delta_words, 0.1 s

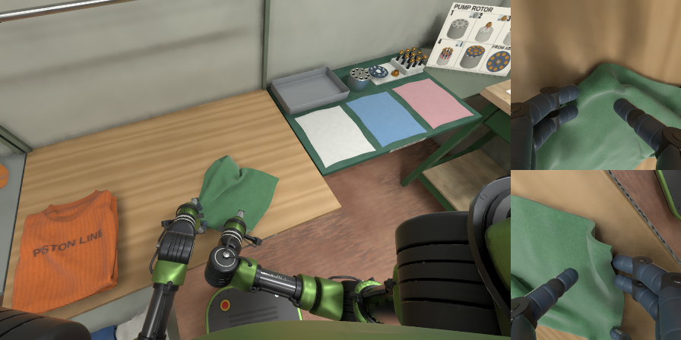R -62 763 243, -1 92 40, -28 38 -88, 36, tips 0 -27 146, 12 26 147, -12 26 147. L -193 763 285, 6 92 39, -15 -38 91, 36, tips 0 27 145, 12 -25 146, -12 -26 146. Base. Head -10 58. Camera 1599, 0 85 53, 100 0 0

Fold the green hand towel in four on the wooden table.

R left 2 up 8 near 8 tipnear 1 open 1t500499500i500501500m500501500 L up 7 near 9 tipnear 1 open 1t500501500i500499500m500499500 E501500
